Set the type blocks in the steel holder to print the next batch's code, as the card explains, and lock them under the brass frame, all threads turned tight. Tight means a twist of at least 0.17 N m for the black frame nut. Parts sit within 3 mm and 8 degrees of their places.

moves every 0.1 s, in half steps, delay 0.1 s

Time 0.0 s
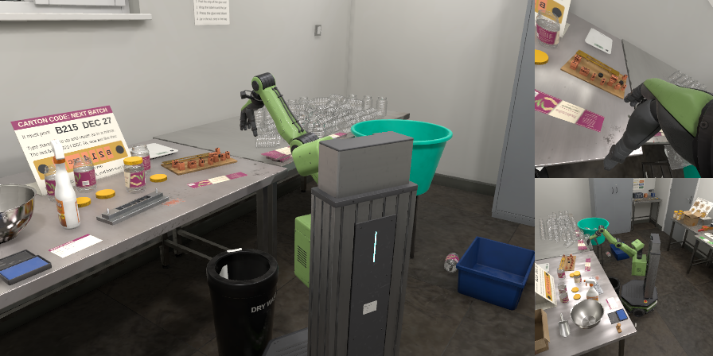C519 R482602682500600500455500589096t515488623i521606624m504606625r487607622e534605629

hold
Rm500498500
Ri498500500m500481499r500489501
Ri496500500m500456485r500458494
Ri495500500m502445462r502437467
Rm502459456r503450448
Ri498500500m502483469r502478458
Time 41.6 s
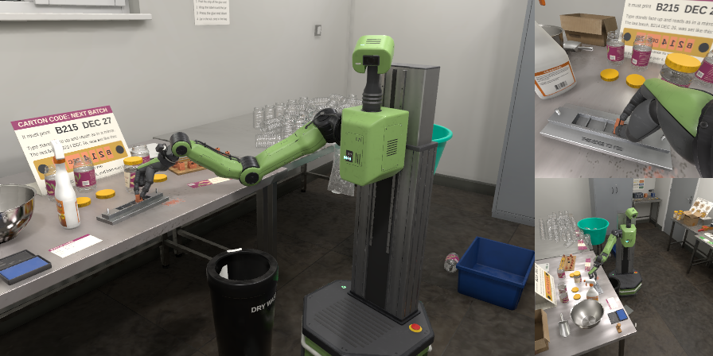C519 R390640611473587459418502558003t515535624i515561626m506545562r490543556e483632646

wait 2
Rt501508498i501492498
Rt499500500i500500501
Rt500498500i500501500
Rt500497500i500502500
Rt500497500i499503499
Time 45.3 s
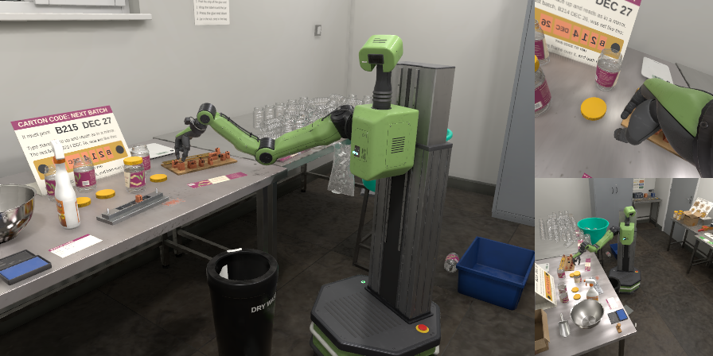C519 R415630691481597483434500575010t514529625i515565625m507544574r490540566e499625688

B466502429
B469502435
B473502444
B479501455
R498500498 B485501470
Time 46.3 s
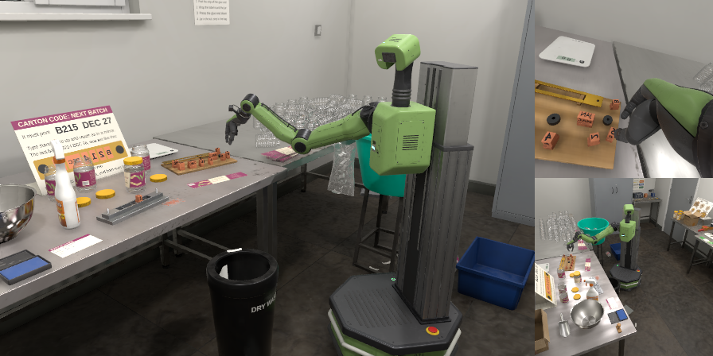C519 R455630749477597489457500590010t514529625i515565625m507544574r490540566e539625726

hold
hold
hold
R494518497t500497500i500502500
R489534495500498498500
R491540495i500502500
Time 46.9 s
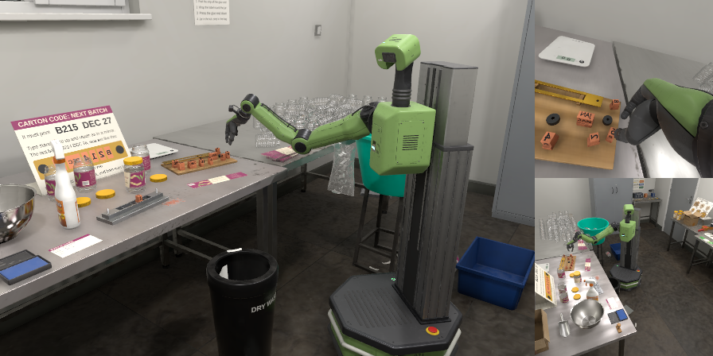C519 R454631749477597489457500590011t514528625i515566625m507544574r490540566e539626726

R496536497
R500532498
R500524498t501500500
R500518498
R500514500
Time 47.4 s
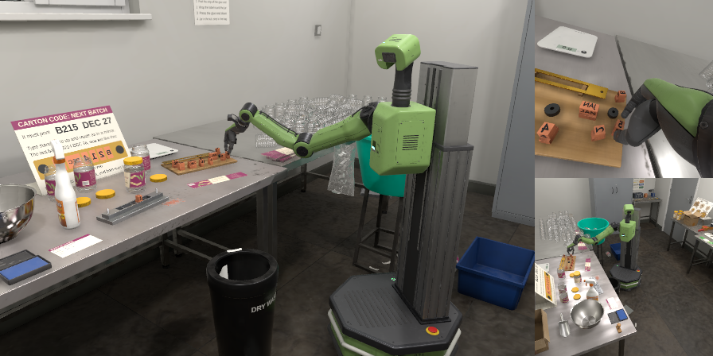C519 R453641749478597489456500590014t515526625i515567625m507544574r490540566e540629725

R500508500
hold
hold
Rt500505500i500496500
Rt500506500
Rt500506500i500495500
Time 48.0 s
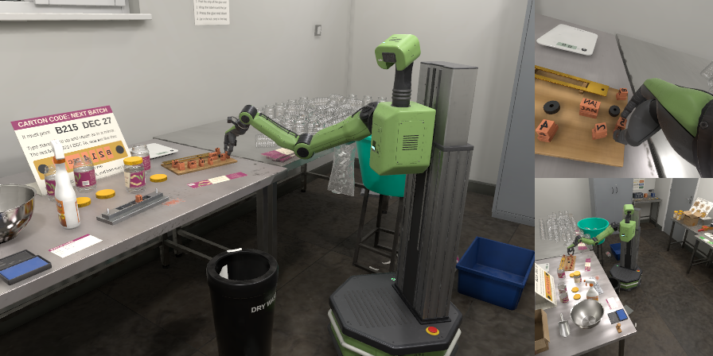C519 R453643749478597489456500590013t515527625i515567625m507544574r490540566e541630725

Rt500506500i501495500
Rt500505500i501495500
Rt500502499i500498499
Rt500507498i500494498m500500499r500500499
Rt501512496i502489496m500500497r500500497
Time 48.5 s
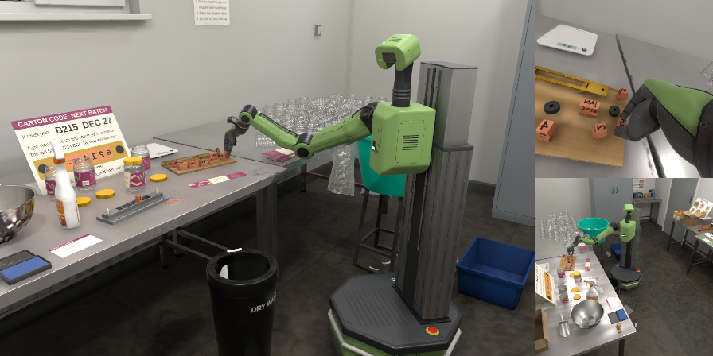C519 R453642749478597489456500590005t515533625i516562626m507544574r490540566e541630725

R500498500t501515495i502486496
R500486500m500500497r500500497
R500470500i502486495m500500497r500500497
R502456500m500500497
R502450500m500500497r500500497
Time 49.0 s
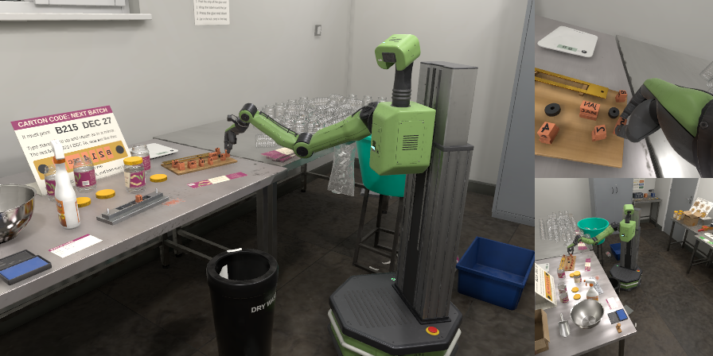C519 R453640749478597489456500590003t515535624i515561625m507544570r490540561e540629725

R500456500498500502500
R500468500m500500497r500501497
R500482500
Rm500500497
Rm500500497r500501499
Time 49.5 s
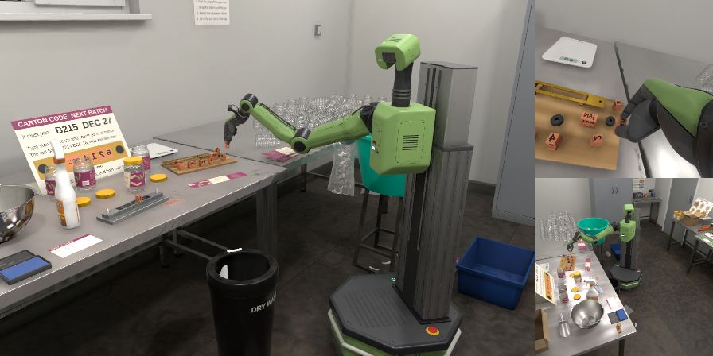C519 R453630749476596488456501590003t515534624i515561625m507544566r490541557e538624725

hold
B500500501
Rt502514495m500501499r500501499 B502500506
B505500517
B509500528
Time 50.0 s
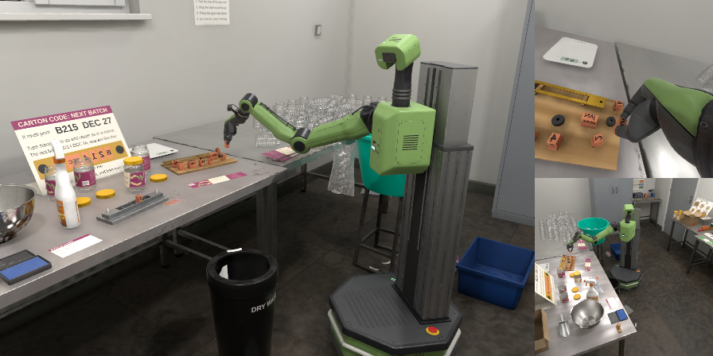C519 R452630748476596488455501590003t515534624i515561625m507545563r490542556e537624724

R498502496 B513500537
R499500496 B517501546
B520501554
R499500496 B521501560
R500500498 B523501566
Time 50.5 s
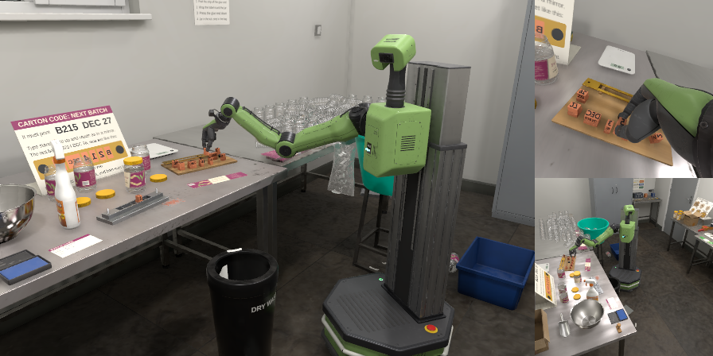C519 R430630714479596484441501581003t516534624i515561625m507545562r490543556e518624705

R500500498500498500500 B524501571
B525501573
B525501573
B524501573
B523501569
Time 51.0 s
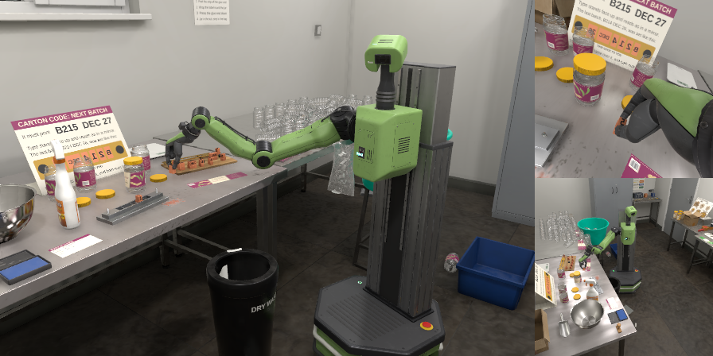C519 R407630652485596479421501561003t516534624i515561625m507545562r490543556e494624668

B521501564
B518501557
B515501550
B513501541
R500498502 B509500530
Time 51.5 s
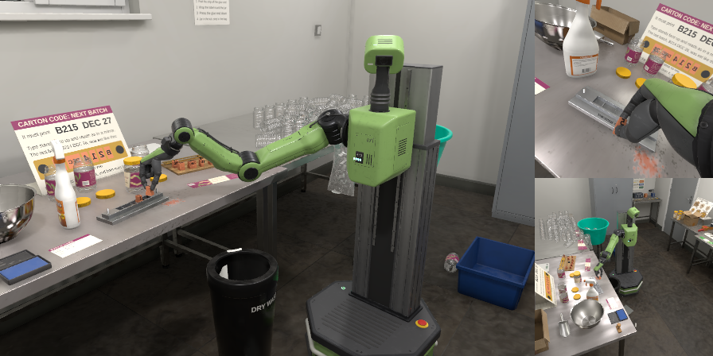C519 R402630598490597476409501541003t516534624i515561625m507545562r490543556e482624633

B505500518
R501498504
R501496504
hold
R500500500500500500500
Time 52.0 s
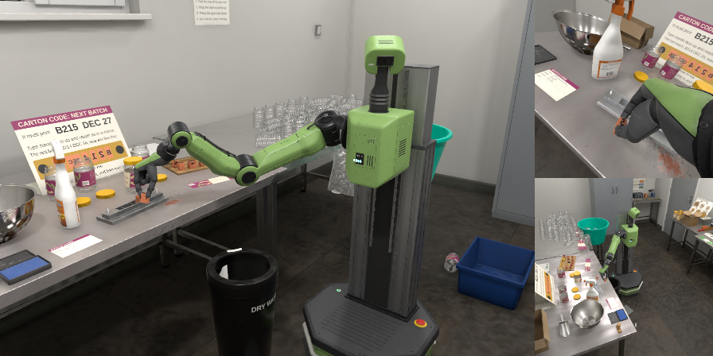C519 R402630585491597475407500536003t516534624i515561625m507545562r490543556e480624625

hold
hold
hold
hold
R486500520500504500500
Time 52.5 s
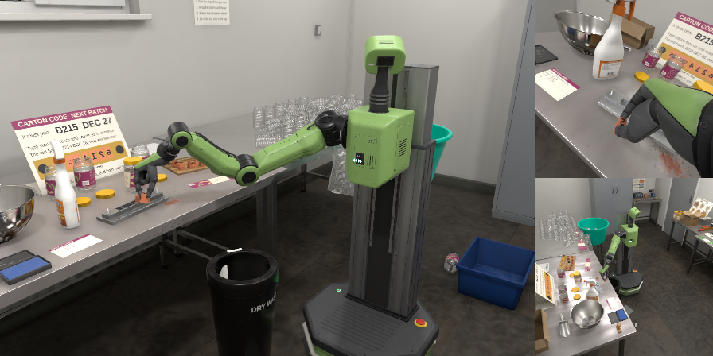C519 R402630584491597475407500536003t516534624i515561625m507545562r490543556e480624624

R471500542502510500500
R458498564502516500500
R453498573500518500500
R458498568500516500500
R467500555500512500500
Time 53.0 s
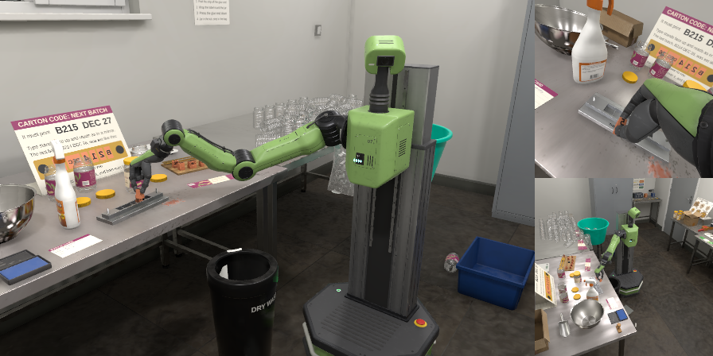C519 R394630596489597477411501545003t516534624i515561625m507545562r490543556e478620629

R475500541500510502500
R482500531498508502500
R492500515
hold
hold
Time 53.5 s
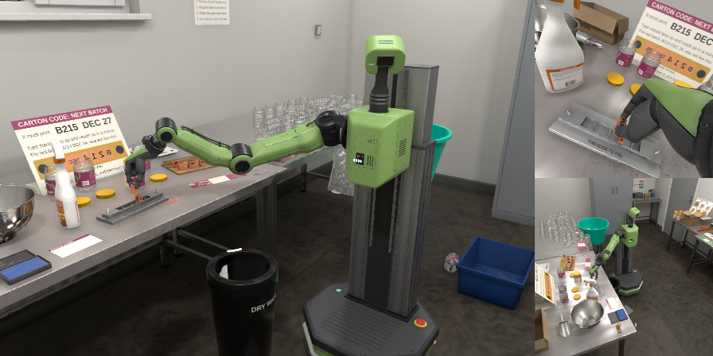C519 R387630606487596477415501552003t516534624i515561625m507545562r490543556e476616633

R500510500501502504500
R498520500499504506500
R498524500
R498520500
R500516498
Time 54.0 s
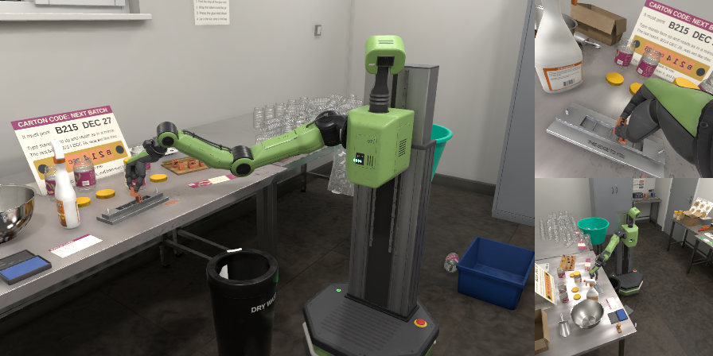C519 R387633606484596477416499553003t516534624i515561625m507545562r490543556e477619634

R500514498502500500500
R502512500
R502510500
hold
hold
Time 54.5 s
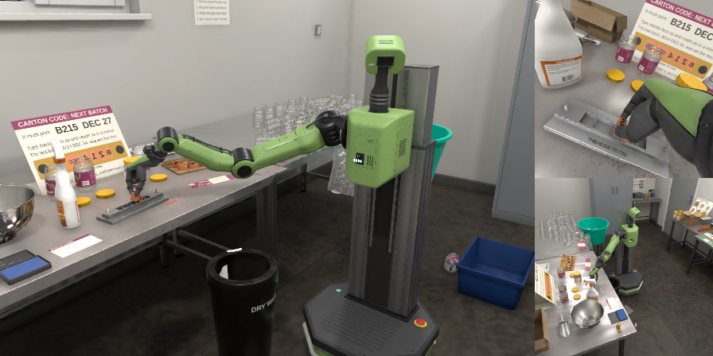C519 R387637606484596478416498553003t516534624i515561625m507545562r490543556e477621634

R500500500
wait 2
R498506498
R498512498
R500516498
R500516500
